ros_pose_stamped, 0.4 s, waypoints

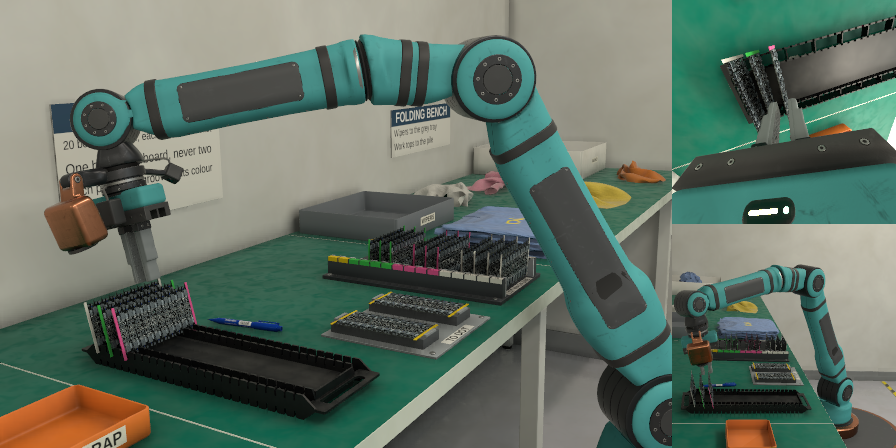R 478 669 124, -23 -8 -97, -92 -31 24, 14. Camera -524 1111 407, 77 -61 -20, -63 -78 -3
pose: {position: {x: 0.4779, y: 0.6687, z: 0.1238}, orientation: {x: 0.806, y: -0.579, z: -0.069, w: 0.100}}
gripper: {position: 0.0136}

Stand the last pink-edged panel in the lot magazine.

pose: {position: {x: 0.4684, y: 0.6648, z: 0.0841}, orientation: {x: 0.806, y: -0.579, z: -0.073, w: 0.102}}
